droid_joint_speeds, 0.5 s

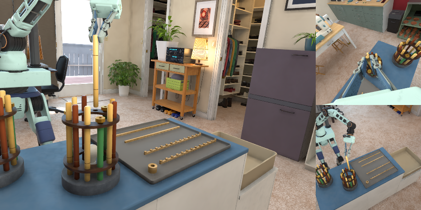R joints -33 41 -17 58 -35 64 -103, 737 112 1148, 54 -51 -67, -69 -73 0, 15. Torso joints 325. Base. Camera 1411 -231 1131, -71 65 -25, 66 75 7

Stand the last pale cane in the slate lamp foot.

[0.00, 0.01, -0.01, 0.05, -0.01, -0.05, 0.04, 1.00, 0.000, 0.000, 0.000, 0.000]
